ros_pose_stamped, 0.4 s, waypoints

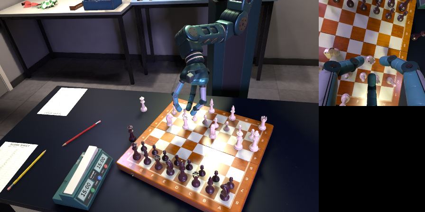R 423 -385 104, 30 -32 -90, -84 -54 -8, 36, tips 0 -26 153, 23 13 152, -23 13 152. Camera 1072 -540 631, -79 7 -60, 16 98 -10
pose: {position: {x: 0.4231, y: -0.3852, z: 0.1040}, orientation: {x: 0.851, y: -0.475, z: 0.214, w: 0.072}}
gripper: {position: 0.0359}
thumb: {thumb_x: 0.0000, thumb_y: -0.0264, thumb_z: 0.1528}
index: {index_x: 0.0226, index_y: 0.0130, index_z: 0.1524}
middle: {middle_x: -0.0228, middle_y: 0.0132, middle_z: 0.1524}

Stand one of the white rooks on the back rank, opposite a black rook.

pose: {position: {x: 0.4267, y: -0.3896, z: 0.0857}, orientation: {x: 0.851, y: -0.474, z: 0.213, w: 0.073}}
gripper: {position: 0.0360}
thumb: {thumb_x: 0.0000, thumb_y: -0.0265, thumb_z: 0.1530}
index: {index_x: 0.0228, index_y: 0.0130, index_z: 0.1524}
middle: {middle_x: -0.0229, middle_y: 0.0131, middle_z: 0.1524}
